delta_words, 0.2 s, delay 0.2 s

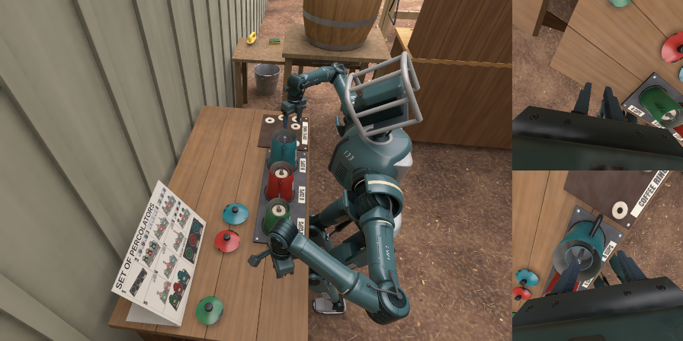R 170 872 1154, 0 100 0, 82 0 57, 69. L 69 881 426, -1 100 0, -25 0 97, 24. Base. Camera 1103, 0 72 69, 100 0 0

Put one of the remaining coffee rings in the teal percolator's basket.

R right 22 down 38 away 94 cw 3 L right 0 tipaway 0 open 1 B500500500
